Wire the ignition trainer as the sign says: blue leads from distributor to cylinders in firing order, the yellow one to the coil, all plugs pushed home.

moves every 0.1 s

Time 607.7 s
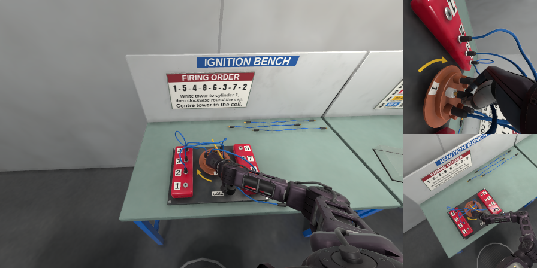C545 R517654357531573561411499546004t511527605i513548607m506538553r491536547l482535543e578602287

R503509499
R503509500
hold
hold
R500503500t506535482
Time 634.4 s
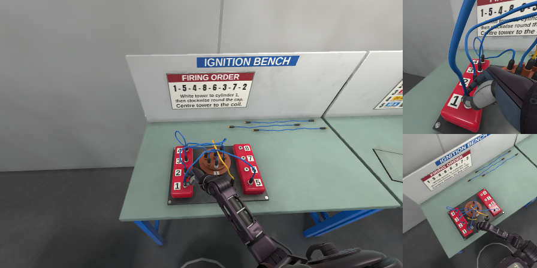C545 R482657334430571495496503600001t514528604i514547605m506536559r492534552l482533547e549627256

R499503500499500499500t501518494i503484493m500500497r500500498l500500498
R499505501496500500500t502527487i505475486r500500498l500500498
R500508502493500500500t503531484i506471483m500500497r500500498
R501513502494500500500r500500498l500500498
R501517500t503531484r500501498
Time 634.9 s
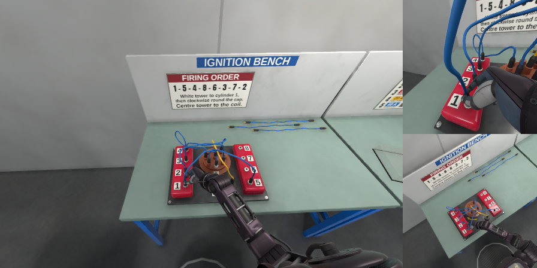C545 R482658335429570491496508600000t515529604i514546604m506537555r492534549l482534545e549627258

R500518499m500501498l500501499
hold
R498510498
R498507499i505472483r500501499l500501499
R498503499t499524489i503480489m500500502r500500501l500500501
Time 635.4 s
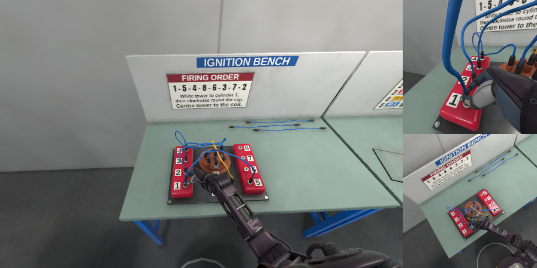C545 R482659335429570491496509600001t516528604i515546604m506538553r492535548l482535543e549627259

R498499499t498508497i500496498m500499506
R503497500t497492500i498512501r500499505l500499504
R509496501t497490500i498514501m499500507l501498505
R517494503t497489501i498514501
R519492503t499495500i499506500m500500503r500500502
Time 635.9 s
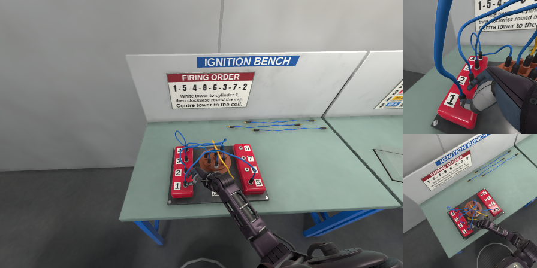C545 R486658335430571490496510599015t513520604i513559605m505537561r492534553l482533548e552626258

R514494502t500499500i500501500r500500502l500500502
hold
Ri500499500r500500502
Ri500499500
hold
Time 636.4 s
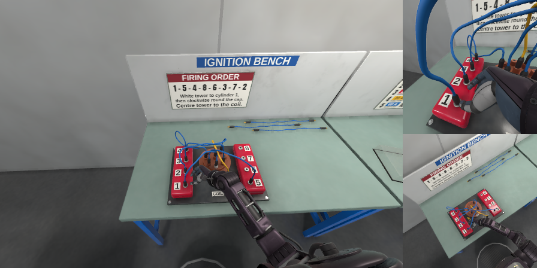C545 R489656336430571490496510599017t512519604i513560605m506537562r492534555l482533550e555626258

R508497496500501499500
R524493491500503498500
R539491484500506496500
R548492478501509495500
R551494475502512495500
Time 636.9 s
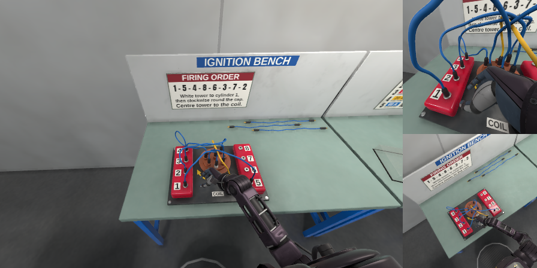C545 R503654330433574495504510599017t512519604i513560605m506537562r492534556l482533550e563624250

R552495476503513496500
R553497479504515496500
R554498482505517497500
R555500485505518498500
R556502488505519499500
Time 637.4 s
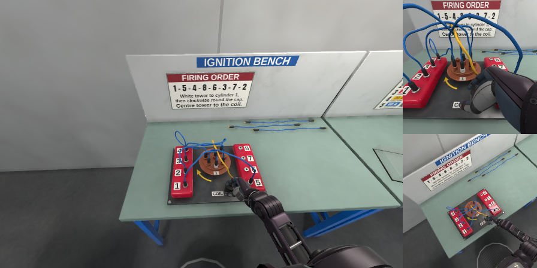C545 R530652322439577517530502595017t512519604i513560605m506537562r492534556l482533550e571619228

R556506492504519500500
R557510495502518502500
R556513498500516502500
R556515499498514502500
R555514500498513501500
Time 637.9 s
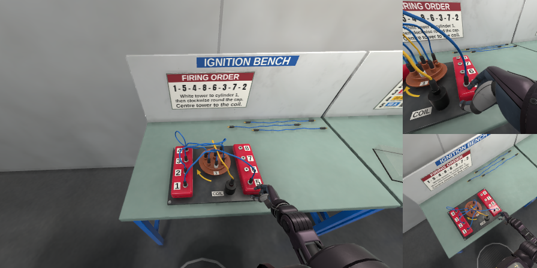C545 R555656320444575535553500585017t512519604i513560605m506537562r492534556l482533550e574614218

R556513499499514499500
R554512498499513498500
R551511497500510497500
R539508497500507497500
R520504498
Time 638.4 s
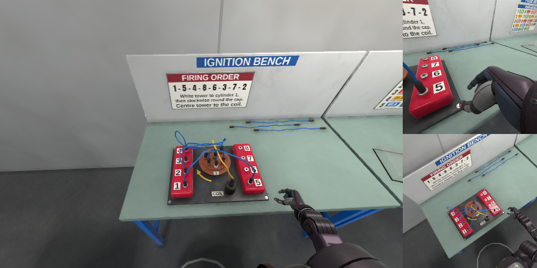C545 R584662319453576545569500572017t512519604i513560605m506537562r492534556l482533550e580610218

hold
R499500501
hold
hold
B500497503
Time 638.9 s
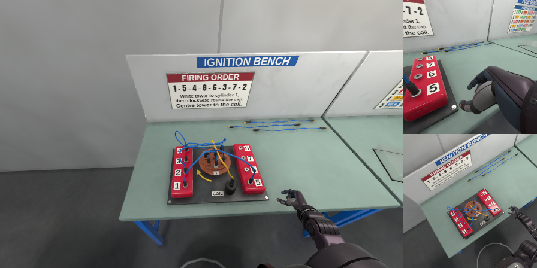C545 R585662319454577545570500571017t512519604i513560605m506537562r492534556l482533550e580610218

B499491508
B498484513
B498478518
B498472524
B498466529
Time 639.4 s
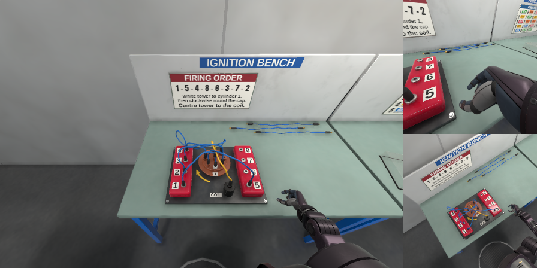C545 R586662319454577545570500571017t512519604i513560605m506537562r492534556l482533550e583610220

B497461534
B497457538
R499500500 B496452542
B496447545
B497445548
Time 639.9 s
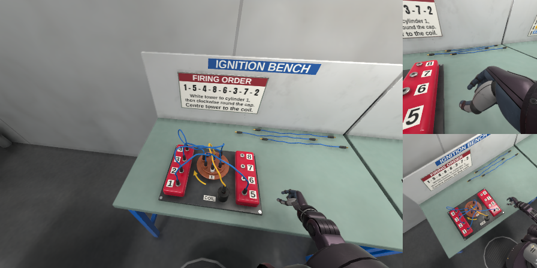C545 R586662319455577545570500571017t512519604i513560605m506537562r492534556l482533550e581610219

B497442550
B496440552
B496438554
B497438554
B497437555
